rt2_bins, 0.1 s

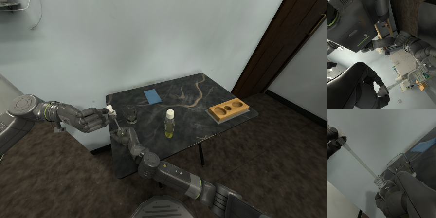R 442 214 61, 21 97 -12, 97 -20 11, 0, tips 15 42 123, 22 49 125, 4 47 123, -13 47 121, -28 48 108. L 427 172 215, 52 -84 -16, 85 52 0, 9, tips 15 -29 124, 15 -63 125, 6 -45 63, -10 -42 56, -22 -41 51. Base. Head -3 37. Camera 163 -2 511, 69 -4 -72, -5 -100 1

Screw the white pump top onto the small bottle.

0 128 128 128 128 128 128 255 128 128 128 128 128 128 128 128 128 128 128 128 128 128 128 128 128 119 128 128 128 255 128 128 128 128 128 128 128 128 128 128 128 128 128 128 128 128 128 128 128 128
